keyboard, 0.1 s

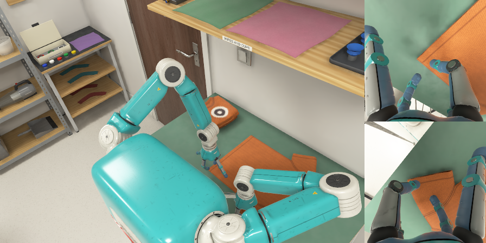R 99 1050 577, -1 100 -1, 78 1 63, 30, tips 0 -22 123, 92 0 112, 0 21 123, -90 0 114. L -14 1051 816, -1 100 -1, 78 1 63, 26, tips 0 20 123, 92 0 112, 0 -20 123, -92 0 112. Base. Camera 1895, -10 68 73, 99 14 0

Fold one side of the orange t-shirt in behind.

R> f2 w1 L> d1 f2
